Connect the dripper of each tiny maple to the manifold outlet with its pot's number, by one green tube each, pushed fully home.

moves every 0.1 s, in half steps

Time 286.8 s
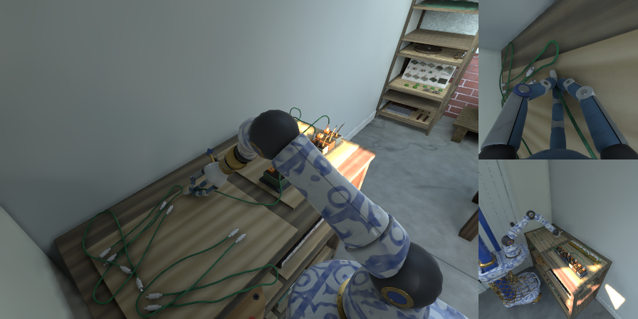C539 R457661413426567498567574501001t500487648i506502649m494502649e516565355

R500490500t500511495i484492491m516492491
Rt500512494i483491490m517492490
Rt500513494i482491489m518491489
Rt500514493i481490488m519491488
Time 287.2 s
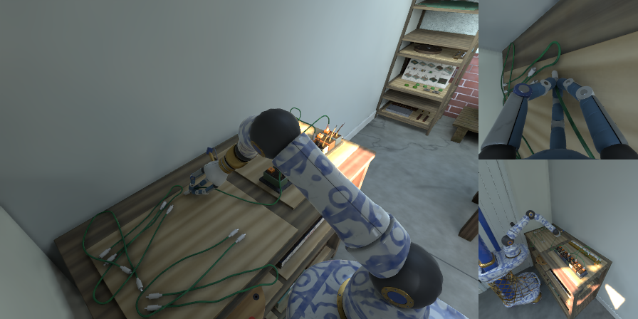C539 R457660413426567498567574501000t500487648i506502649m495502649e516564354

Rt500515493i480490487m520490487
hold
R500494500
R502476502500500498500
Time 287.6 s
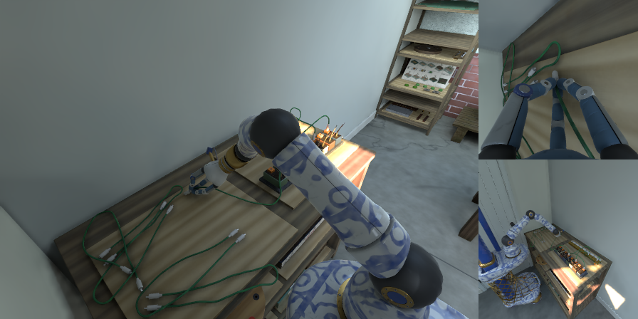C539 R457660413426567498567574501000t500487648i506502649m495502649e517564354

R504452504501500494500
R505420508501498490500
R503394510503498488500e515456463
R505378512503498486500e517456458
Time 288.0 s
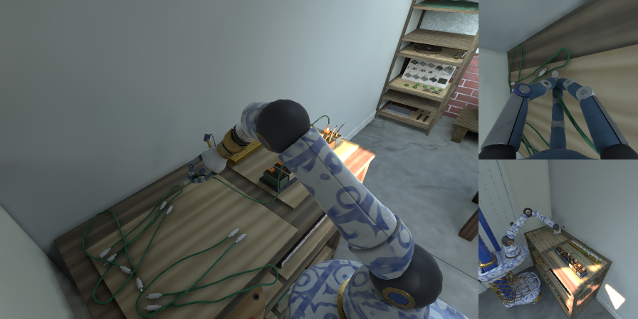C539 R458644415430571499571570503000t500487648i506502649m495502649e519556349

R505376510503498486500e517462464
R505382512503498488500e516470475
R505398510501498488500
R503426508501498490500
